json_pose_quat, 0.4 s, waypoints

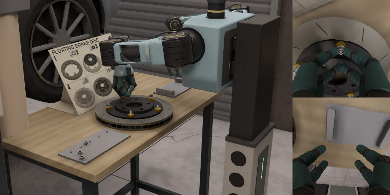R 382 -324 968, -10 -2 -99, 17 -99 0, 59, tips 19 -37 131, 19 38 131, -19 37 131, -19 -37 131. L 479 -42 917, -9 3 -100, -32 -95 0, 6, tips 19 10 130, 19 -12 130, -19 -4 128, -19 5 128. Base. Camera -565 1375 1546, 52 -78 -35, -84 -55 0
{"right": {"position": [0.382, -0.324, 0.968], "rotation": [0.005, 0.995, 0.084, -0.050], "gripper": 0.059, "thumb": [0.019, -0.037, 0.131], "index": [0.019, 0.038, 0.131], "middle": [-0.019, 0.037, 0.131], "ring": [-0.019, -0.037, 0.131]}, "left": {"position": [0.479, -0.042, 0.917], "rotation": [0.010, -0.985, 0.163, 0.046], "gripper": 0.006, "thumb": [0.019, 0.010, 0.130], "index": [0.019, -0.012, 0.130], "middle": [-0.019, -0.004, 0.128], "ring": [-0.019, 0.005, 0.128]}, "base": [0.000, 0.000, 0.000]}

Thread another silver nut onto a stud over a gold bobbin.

{"right": {"gripper": 0.058, "middle": [-0.019, 0.038, 0.131]}, "left": {"position": [0.492, -0.030, 0.916], "rotation": [0.033, -0.793, 0.607, 0.040], "gripper": 0.000, "thumb": [0.018, -0.012, 0.117], "index": [0.021, 0.025, 0.103], "middle": [-0.019, 0.025, 0.105], "ring": [-0.019, -0.025, 0.106]}}
